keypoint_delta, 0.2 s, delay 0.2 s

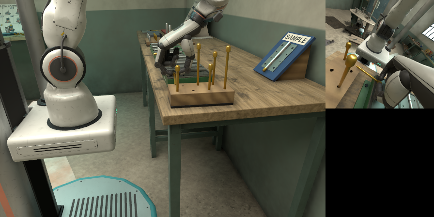R 36 256 799, -1 100 0, -100 -1 -2, 0, tips 25 52 154, 26 81 157, 9 61 105, -14 57 94, -30 56 85. Base. Camera 1118, -1 43 90, 100 2 0

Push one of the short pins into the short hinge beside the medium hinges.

R500498500500501499500501499t500501499i500497498m500500494r500500495l501501495 B500500500
